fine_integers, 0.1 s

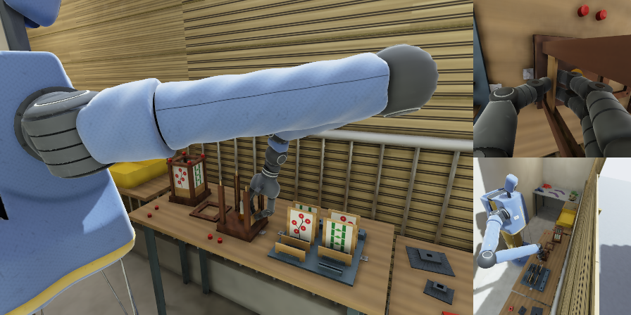R 622 -160 66, -10 29 -95, -20 93 31, 0, tips 0 -11 176, 15 10 179, -15 11 178. Base. Camera -55 -762 595, 66 68 -31, 70 -71 -4
62248,-16045,6622,3225,-30162,-4696,0,0,-1116,17602,1517,1047,17883,-1517,1113,17806,0,0,0

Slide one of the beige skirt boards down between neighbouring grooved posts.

62222,-16044,5676,3228,-30201,-4745,0,0,285,16978,1517,-296,17314,-1517,19,17321,-1,-2,0
